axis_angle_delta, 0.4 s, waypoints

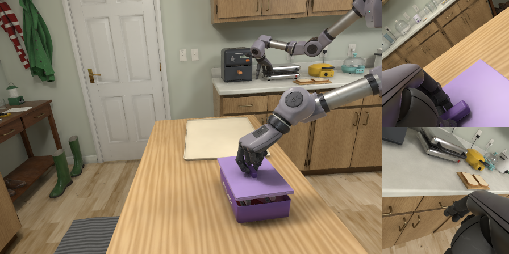R 585 -422 179, 5 -2 -100, -32 -95 0, 96, tips 15 -12 123, 26 105 124, 5 106 125, -16 106 122, -40 102 103. L 367 661 103, 6 4 -100, -82 -56 -7, 10, tips 15 -32 124, 21 -57 125, 5 -57 125, -12 -42 56, -28 -39 51. Base. Camera 209 1276 475, 46 -81 -36, -88 -47 -6

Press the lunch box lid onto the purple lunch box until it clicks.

right position: 0.0 0.0 0.0
left position: -0.1 0.2 -0.7; rotation: 0.95 0.28 0.15 0.2; gripper: 0.0; thumb: 0.4 -3.1 -1.4; index: -0.1 1.8 -0.8; middle: 0.0 1.6 -0.8; ring: 0.0 0.0 0.0; little: 0.0 0.0 0.0
base: 0.0 0.0 0.0
